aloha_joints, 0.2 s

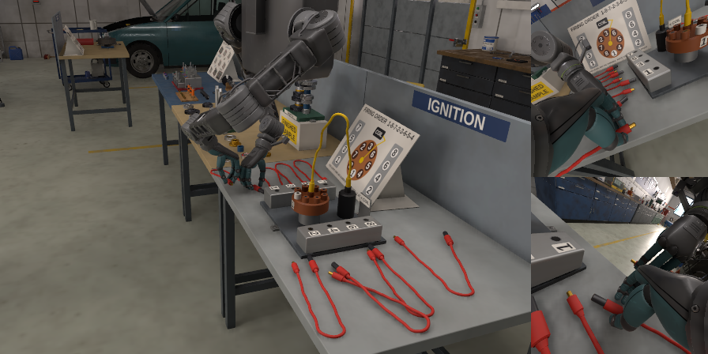R joints -43 25 -55 116 120 53 -99, 84 -21 821, -1 13 -99, 100 4 0, 28, tips 15 25 124, 21 68 125, 4 68 125, -13 69 121. L joints 57 2 -112 88 -88 82 82, 189 -31 863, 4 15 -99, 98 -18 1, 10, tips 15 -33 124, 22 -58 126, 4 -58 125, -13 -54 122. Torso joints 504. Base. Camera 950 1231 1500, -54 -74 -39, -81 58 2
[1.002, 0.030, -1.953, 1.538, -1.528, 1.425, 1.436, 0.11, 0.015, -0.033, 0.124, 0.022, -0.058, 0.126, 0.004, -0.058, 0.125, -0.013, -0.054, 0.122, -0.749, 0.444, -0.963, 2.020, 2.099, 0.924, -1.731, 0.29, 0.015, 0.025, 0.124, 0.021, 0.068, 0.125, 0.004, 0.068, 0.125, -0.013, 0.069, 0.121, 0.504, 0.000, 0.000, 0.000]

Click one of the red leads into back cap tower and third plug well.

[1.002, 0.031, -1.953, 1.539, -1.528, 1.424, 1.436, 0.00, 0.016, -0.049, 0.119, 0.021, -0.048, 0.122, 0.004, -0.052, 0.122, -0.012, -0.053, 0.122, -0.737, 0.434, -0.961, 1.988, 2.094, 0.908, -1.713, 0.29, 0.015, 0.025, 0.124, 0.021, 0.068, 0.125, 0.004, 0.068, 0.125, -0.013, 0.069, 0.121, 0.504, 0.000, 0.000, 0.000]
